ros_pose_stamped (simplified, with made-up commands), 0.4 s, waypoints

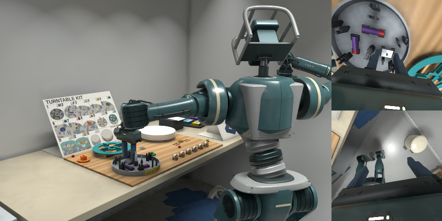R 307 -293 263, -1 0 -100, 0 -100 0, 110. L 244 504 48, 0 0 -100, 81 58 0, 39. Base. Camera -1096 687 531, 95 -25 -20, -25 -97 1
right_pose: {position: {x: 0.3067, y: -0.2926, z: 0.2634}, orientation: {x: -1.000, y: 0.000, z: 0.004, w: 0.002}}
right_gripper: {position: 0.1100}
left_pose: {position: {x: 0.2443, y: 0.5040, z: 0.0477}, orientation: {x: 0.457, y: 0.890, z: -0.001, w: 0.001}}
left_gripper: {position: 0.0388}
base: {forward: 0.0000, left: 0.0000, turn_left: 0.000}

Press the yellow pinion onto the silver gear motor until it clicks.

right_pose: {position: {x: 0.3065, y: -0.2928, z: 0.2634}, orientation: {x: -1.000, y: 0.001, z: 0.004, w: 0.002}}
left_pose: {position: {x: 0.2754, y: 0.4329, z: 0.1010}, orientation: {x: 0.497, y: 0.868, z: 0.000, w: 0.003}}
left_gripper: {position: 0.0231}
base: {forward: -0.0002, left: 0.0001, turn_left: 0.000}
